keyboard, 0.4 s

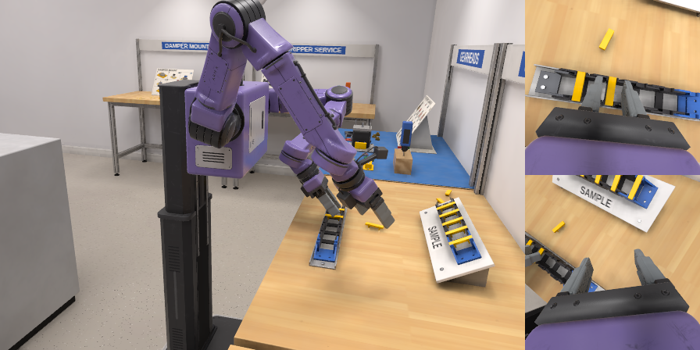R 274 376 907, 57 77 29, 45 0 -89, 75. L 232 475 1184, 62 77 -16, -25 0 -97, 36. Base. Camera 537, 1 30 95, 100 -2 0

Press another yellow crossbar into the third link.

L> r11
